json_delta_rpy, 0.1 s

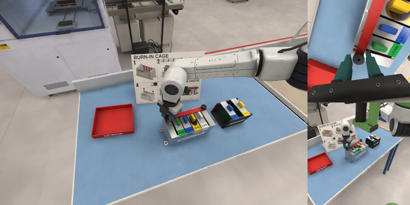R 766 26 141, 0 0 -100, -88 -48 0, 35. Base. Camera 512 173 645, 56 -17 -81, -29 -96 0

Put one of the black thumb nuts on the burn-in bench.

{"arm": {"position": {"x": -0.4, "y": 0.4, "z": -0.5}, "rotation": {"roll": 0.0, "pitch": -0.1, "yaw": -6.3}}}
